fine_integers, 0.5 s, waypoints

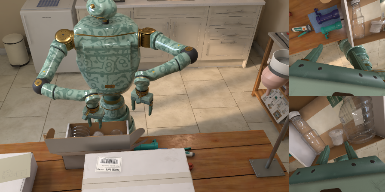R 403 -84 148, 0 0 -100, -24 -97 0, 48. L 415 180 257, 1 0 -100, -50 -87 0, 87. Base. Camera 1565 87 1285, -78 7 -63, 8 100 1
40259,-8412,14801,31158,-3721,65,4801,41534,17972,25736,30339,-8125,198,8697,0,0,0

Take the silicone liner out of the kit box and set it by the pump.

39807,-8328,14097,31142,-4225,256,4801,41661,17506,25590,29992,-9020,156,8697,19,23,-4
